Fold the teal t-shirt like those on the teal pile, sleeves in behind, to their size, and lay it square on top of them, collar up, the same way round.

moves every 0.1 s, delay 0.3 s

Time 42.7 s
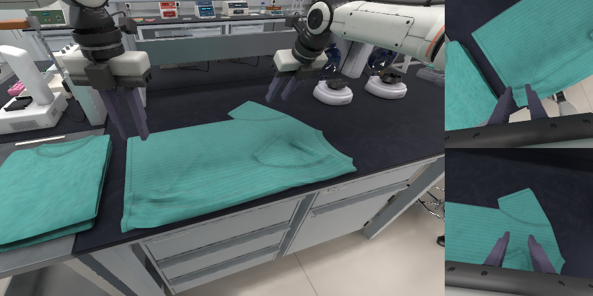C541 R546574403486589543595500530045e586517305 L453568342500600500600500495032e407501283 E497541

B499500500
B501500502
B503500503
B505500504
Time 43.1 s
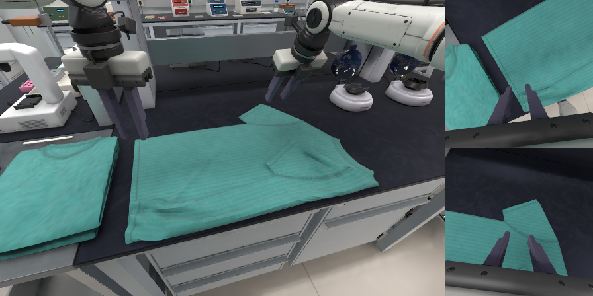C541 R546574403486589543595500530045e586517305 L453568342500600500600500495032e407501283 E497541

B506500504
B507500505
B507500506
B508500507
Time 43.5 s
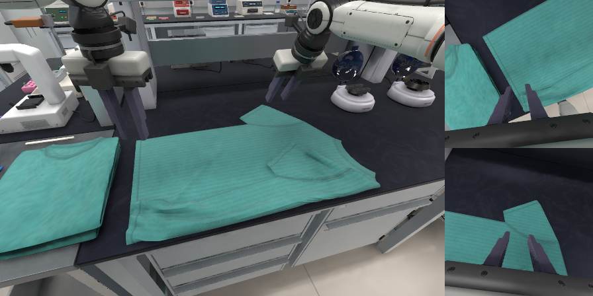C541 R546574403486589543595500530045e586517306 L453568342500600500600500495032e407501283 E497541

B508500507
B509500507
B510500508
B510500508
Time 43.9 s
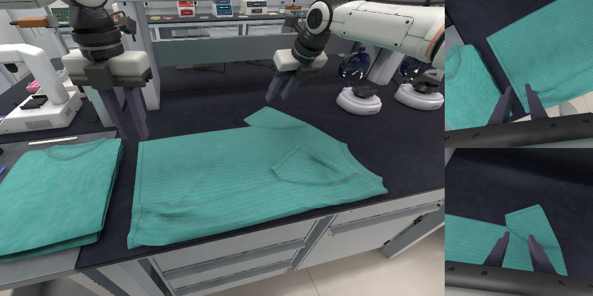C541 R546574403486589543595500530045e586517305 L453568342500600500600500495032e407501283 E497541

B510500508
B510500509
B511500509
B511500509
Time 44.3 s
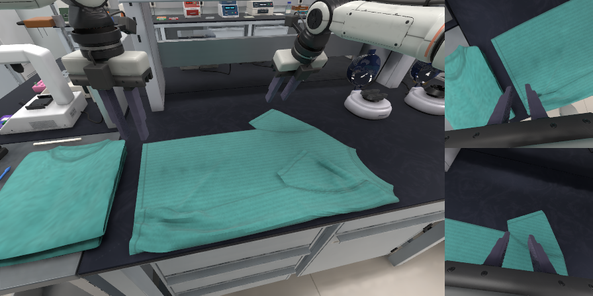C541 R546574403486589543595500530045e586517306 L453568342500600500600500495032e407501283 E497541

B510500508
B510500508
B510500508
B510500508
